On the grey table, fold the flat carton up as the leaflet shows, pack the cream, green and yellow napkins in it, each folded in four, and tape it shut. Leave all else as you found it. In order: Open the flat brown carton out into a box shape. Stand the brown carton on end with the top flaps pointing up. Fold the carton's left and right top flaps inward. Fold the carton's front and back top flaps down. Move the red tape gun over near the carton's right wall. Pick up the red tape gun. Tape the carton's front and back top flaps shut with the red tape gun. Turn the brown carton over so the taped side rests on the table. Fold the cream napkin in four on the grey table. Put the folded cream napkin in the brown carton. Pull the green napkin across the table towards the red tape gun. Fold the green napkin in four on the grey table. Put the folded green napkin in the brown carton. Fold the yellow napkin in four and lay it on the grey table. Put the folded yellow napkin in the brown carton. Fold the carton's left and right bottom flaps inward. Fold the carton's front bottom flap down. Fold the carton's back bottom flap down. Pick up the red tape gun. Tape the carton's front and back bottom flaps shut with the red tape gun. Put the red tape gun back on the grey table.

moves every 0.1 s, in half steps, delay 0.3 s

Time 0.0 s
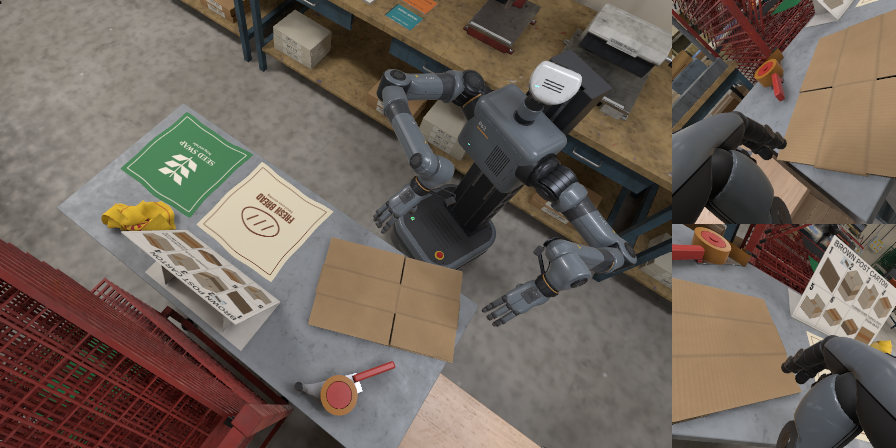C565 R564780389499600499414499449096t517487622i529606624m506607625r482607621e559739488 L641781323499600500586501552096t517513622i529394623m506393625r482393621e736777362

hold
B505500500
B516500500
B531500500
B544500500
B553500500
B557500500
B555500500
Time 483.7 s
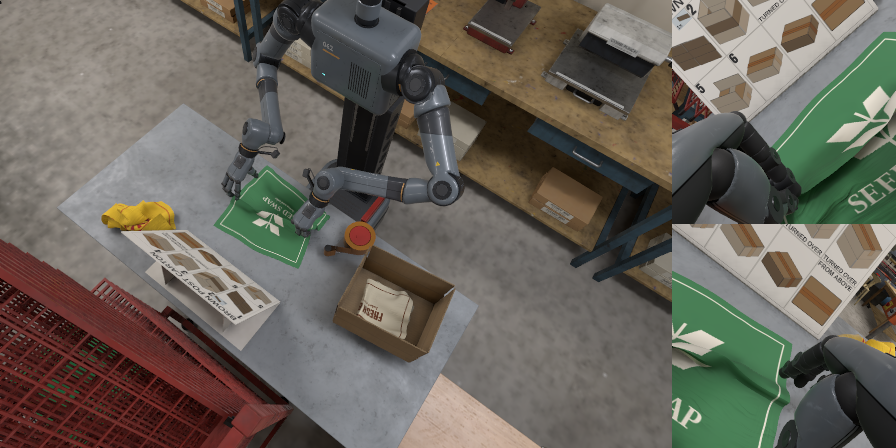C565 R435809432499600499437499422095t516490623i529601625m506602625r482602621e451766541 L488808392498600498563503578000t515462623i523456623m506451625r487452621e590736394

R502502494
R500500493500498500500
R499500494501498498500
R499502494501498498500
R500502493
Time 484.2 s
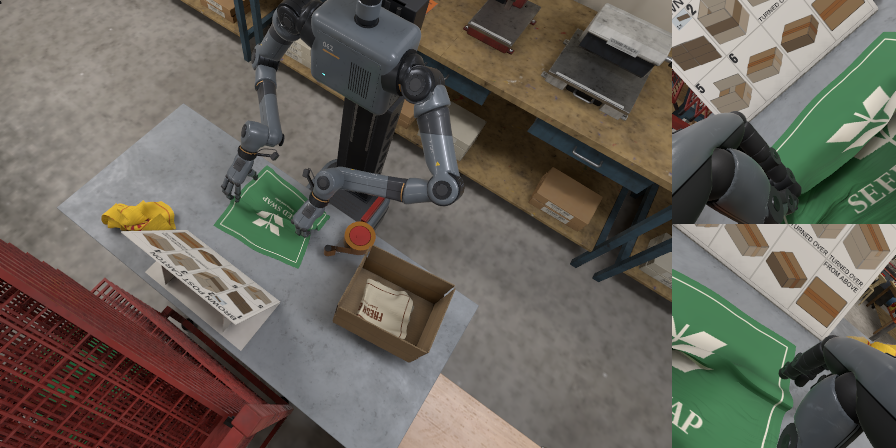C565 R435810430500600501438501421092t517492623i528598626m506602625r482603621e450766539 L488808392498600498563503578000t515462623i523456623m506451625r487452621e590736394

R500502493501498498500
R500500493
R499500494502498501500
R501502496502498501500
R501502496501498498500
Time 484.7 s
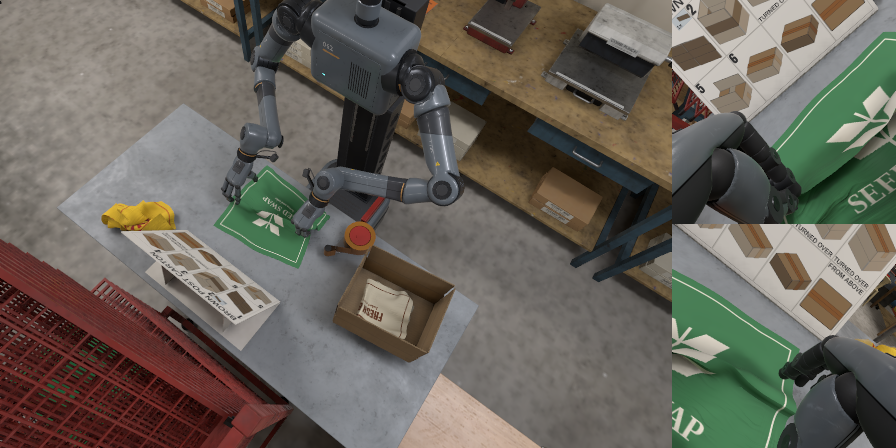C565 R435810428501600502440502420092t517492623i528598626m506602625r482603621e450766538 L488808392498600498563503578000t515462623i523456623m506451625r487452621e590736394

hold
hold
hold
hold
hold
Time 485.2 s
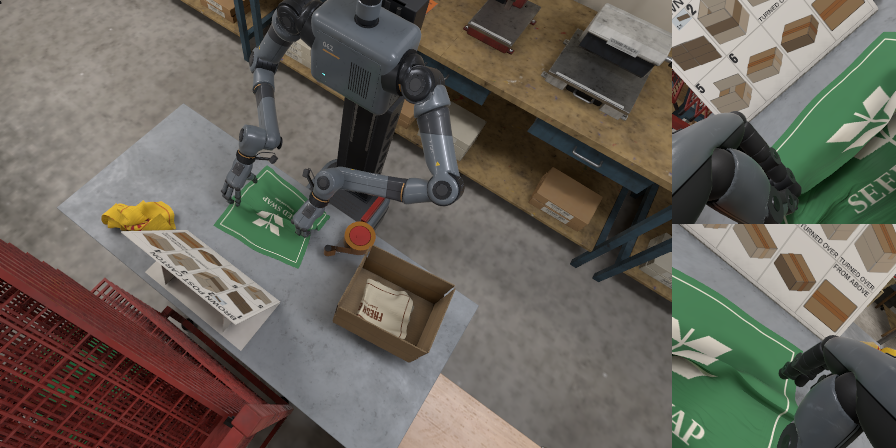C565 R435810427502600503441503419092t517492623i528598626m506602625r482603621e449766536 L488808392498600498563503578000t515462623i523456623m506451625r487452621e590736394

R500508500
R500518500
R500526500
R500526500
R500524500
R502522501
R501518503
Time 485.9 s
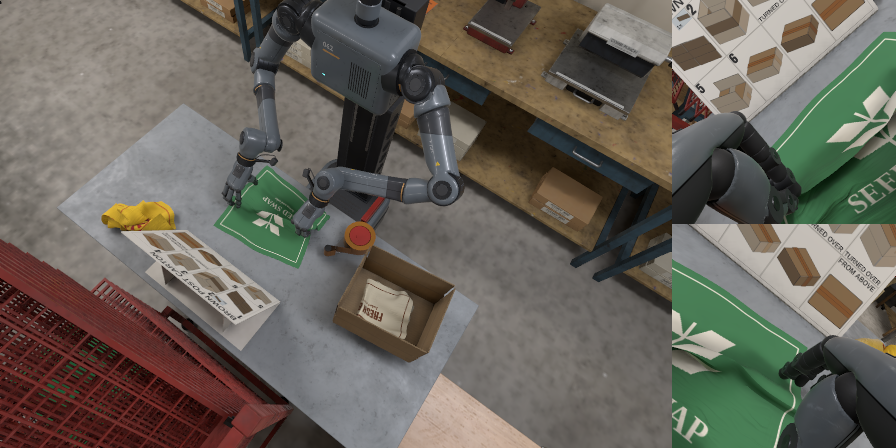C565 R435815427502600503441504419092t517492623i528598626m506602625r482603621e450767536 L488808392498600498563503578000t515462623i523456623m506451625r487452621e590736394

R500510500
R500504500
hold
hold
R500506500500500500500i501505498
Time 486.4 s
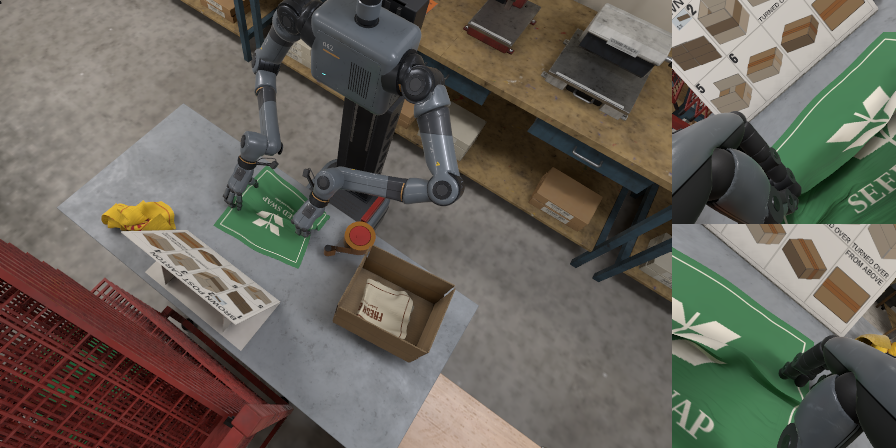C565 R435818427501600503441503419092t517492623i528598626m506602624r482603621e451767536 L488808392498600498563503578000t515462623i523456623m506451625r487452621e590736394

R501508503496500502500i501506498
R501508503495500504500i501507497
R501508503m500501500
Rm500501501
Ri500502499
hold
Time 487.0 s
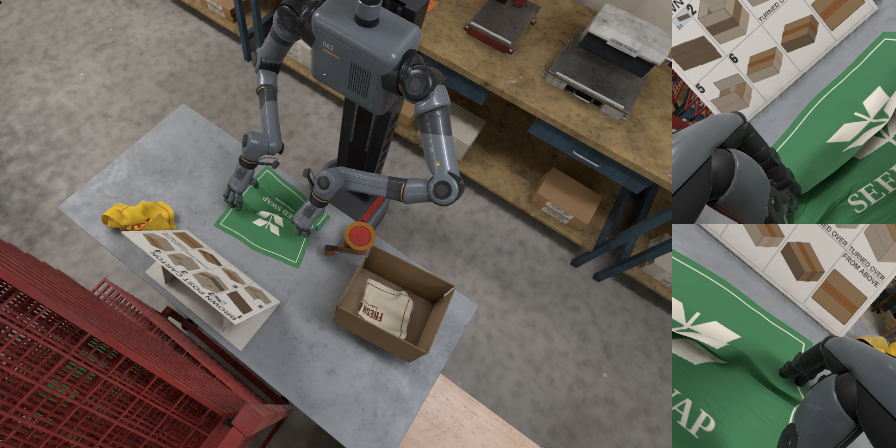C565 R435819427499600500441499419093t517492623i528600625m506602624r482603621e452767537 L488808392498600498563503578000t515462623i523456623m506451625r487452621e590736394

hold
Rt500507501i500499499m500496500r500496500
R500508500t500508501i500499499r500495500
Ri500500499m500495500r500495500
R499508502t500505500i500502498m500495500r500495500
Rt500505500m500495500r500495500
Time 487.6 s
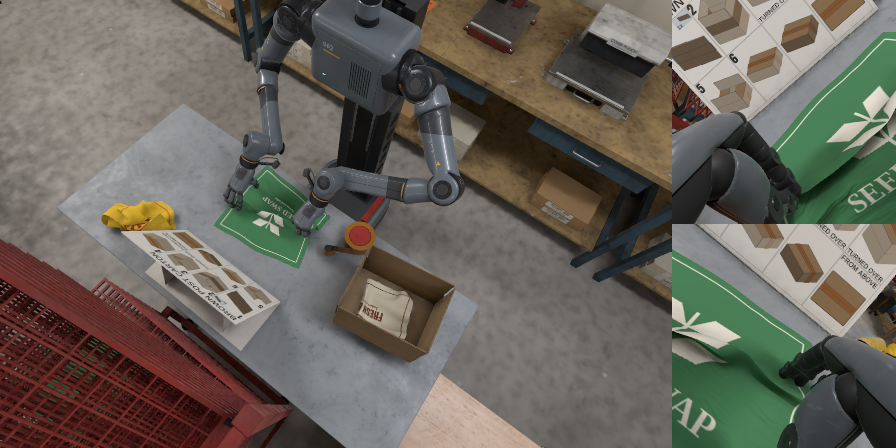C565 R435819427499600499441498419089t517494623i528597626m506602625r483600621e452768538 L488808392498600498563503578000t515462623i523456623m506451625r487452621e590736394

Rt500505500m500494500r500495500
Rt500506500i500497499m500494500r500495500
Rt500506500i500495500m500494501r500495500
Rt500507500i499494500m500494501r500495500
R499510502t500507500i499494500m500494500r500495500
